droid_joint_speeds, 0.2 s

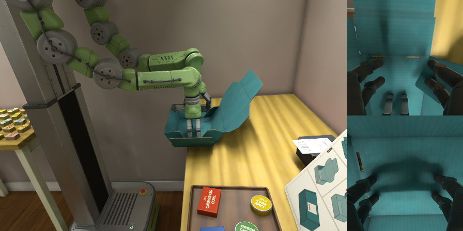R joints -19 11 27 46 149 100 77, 518 -46 17, 1 1 -100, -2 100 1, 97, tips 18 -56 146, 18 57 147, -18 57 147, -18 -57 146. L joints -11 10 20 64 142 113 -25, 531 109 56, 4 0 -100, 100 2 4, 74, tips 18 45 147, 18 -45 146, -18 -45 147, -18 45 146. Torso joints 807. Base. Camera 574 -867 521, -15 88 -44, 99 12 -10

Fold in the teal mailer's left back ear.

[0.00, 0.01, 0.00, -0.01, 0.00, 0.00, 0.00, 0.17, 0.000, 0.000, 0.000, 0.000, 0.000, 0.000, 0.000, 0.000, 0.000, 0.000, 0.000, 0.000, 0.29, -0.15, 0.16, 0.12, -0.13, 0.29, -0.20, 0.40, 0.000, 0.000, 0.000, 0.000, 0.000, 0.000, 0.000, 0.000, 0.000, 0.000, 0.000, 0.000, 0.000, 0.000, 0.000, 0.00]
